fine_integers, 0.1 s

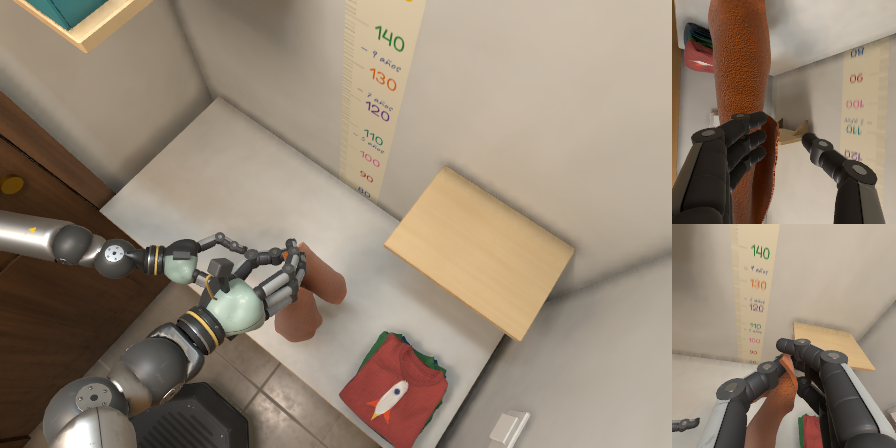R 662 -127 565, 94 -6 -34, 4 -96 29, 0, tips 0 -4 142, 23 1 144, 0 13 147, -23 2 143. L 629 18 294, 62 -70 -34, 76 65 3, 40, tips 0 30 145, 23 -28 147, 0 -28 147, -23 -28 147. Base. Camera 560 -288 1176, 28 21 -94, 62 -79 1
66163,-12668,56451,23926,2975,16592,0,0,-374,14246,2303,113,14362,0,1329,14744,-2303,201,14347,62929,1788,29450,8355,17706,-5421,4011,0,2979,14502,2303,-2802,14692,0,-2803,14684,-2303,-2811,14680,0,0,0

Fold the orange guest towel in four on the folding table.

66147,-12666,56504,23923,2976,16596,0,0,500,13823,2303,135,14309,0,65,14292,-2303,143,14318,64192,1457,31285,8863,17397,-6008,3936,0,2927,14502,2303,-2833,14685,0,-2833,14677,-2303,-2841,14673,10,6,2
